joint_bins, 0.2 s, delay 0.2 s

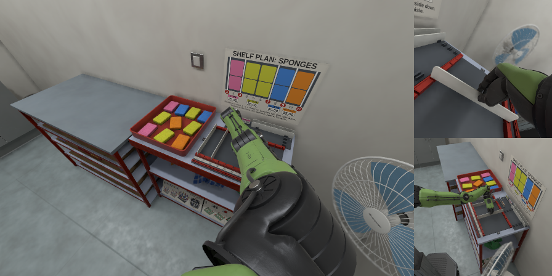R joints 35 45 29 -106 126, 304 -641 60, -15 -3 -99, -96 -24 16, 0, tips 14 40 124, 24 52 125, 6 53 126, -10 43 55. Torso joints 814. Base. Head -49 46. Camera 104 -61 716, 46 -52 -72, -75 -66 0

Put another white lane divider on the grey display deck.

129 127 125 131 128 0 128 128 128 128 128 128 128 128 128 128 128 128 128 128 128 128 128 128
